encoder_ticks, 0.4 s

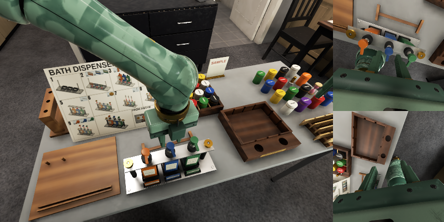R joints 132 78 -114 109 -121 118 -145, 415 -424 310, 1 0 -100, -71 -71 -1, 59. L joints 128 2 -121 112 129 -64 130, 357 -11 216, 0 1 -100, 33 -95 -1, 34. Torso joints 312. Base. Head 0 51. Camera 152 0 592, 63 0 -78, 0 -100 0
3545,2940,754,3290,673,3393,400,59,3504,2074,671,3325,3518,1323,3532,34,312,0,0,2048,2047,2628

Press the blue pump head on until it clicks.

3545,2940,754,3289,674,3393,400,59,3496,2072,663,3325,3503,1337,3545,34,312,0,0,2048,2047,2628
